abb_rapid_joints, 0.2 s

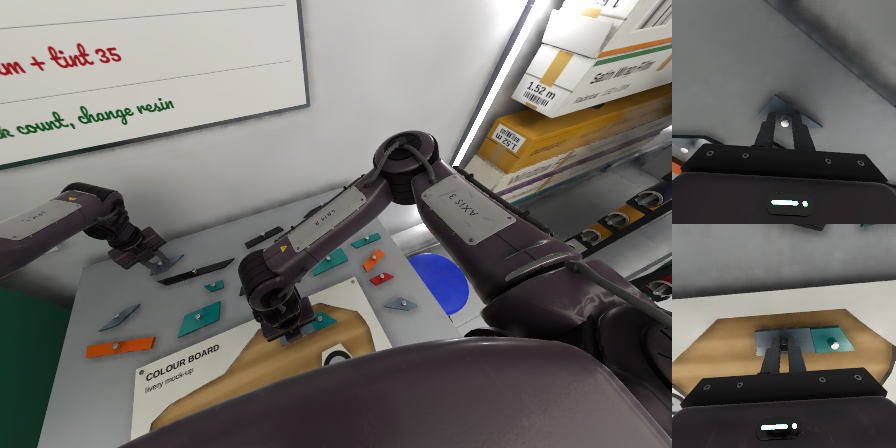R joints 86 1 -114 107 -68 -11 7, 292 41 22, 0 0 -100, 14 -99 0, 11. L joints 86 34 -124 43 -60 23 -38, 598 410 10, 0 0 -100, 58 -81 0, 24. Torso joints 803. Base. Camera 129 -18 645, 58 -17 -79, -28 -96 0
T_ROB_R: MoveAbsJ [86.0,1.0,-113.7,107.3,-68.4,-11.0,7.0], vmax, fine, tool0;
T_ROB_R: g_MoveTo 10.5;
T_ROB_L: MoveAbsJ [86.0,34.1,-124.5,43.3,-60.4,23.2,-37.9], vmax, fine, tool0;
T_ROB_L: g_MoveTo 23.5;
Set_torso [803.5];
Set_base [0.0,0.0,0.0];

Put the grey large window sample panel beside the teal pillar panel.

T_ROB_R: MoveAbsJ [85.9,0.8,-113.8,107.2,-68.5,-11.0,7.2], vmax, fine, tool0;
T_ROB_R: g_MoveTo 23.5;
T_ROB_L: MoveAbsJ [86.0,34.2,-124.4,43.5,-60.5,23.2,-37.9], vmax, fine, tool0;
T_ROB_L: g_MoveTo 0.0;
Set_base [-0.1,0.2,0.0];
